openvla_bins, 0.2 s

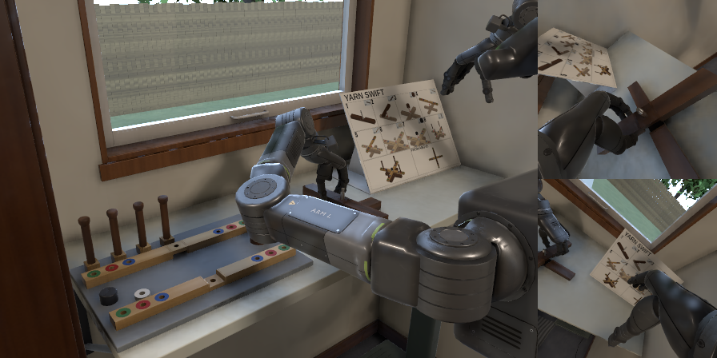R 481 -207 1100, 1 93 38, -59 -30 75, 96, tips 15 -12 123, 21 106 124, 4 106 125, -13 107 122, -28 104 102. L 159 39 1148, 3 94 35, -80 23 -55, 30, tips 14 -25 124, 23 -69 125, 6 -70 124, -10 -43 56, -22 -42 51. Base. Camera 1406, -1 -93 -37

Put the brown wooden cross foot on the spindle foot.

128 128 128 128 128 128 255 128 128 128 128 128 128 128 128 128 128 128 128 128 128 128 128 143 134 128 128 128 40 128 128 128 128 128 128 128 128 128 128 128 128 128 128 128 128 128 128
